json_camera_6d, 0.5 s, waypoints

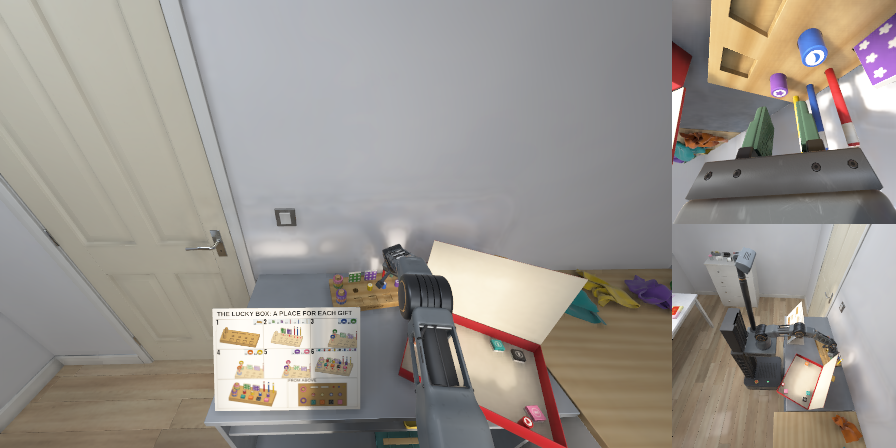R 266 221 971, 28 56 78, -78 -34 52, 31. Base. Camera 808, 0 -85 -53
{"arm": {"position": [0.266, 0.221, 0.971], "rotation": [-0.560, 0.755, -0.342, -0.781, -0.343, 0.521], "gripper": 0.031}, "base": [0.000, 0.000, 0.000]}

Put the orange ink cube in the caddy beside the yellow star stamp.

{"arm": {"position": [0.221, 0.256, 0.869], "rotation": [-0.859, 0.430, -0.277, -0.481, -0.498, 0.721], "gripper": 0.044}, "base": [0.000, 0.000, 0.000]}
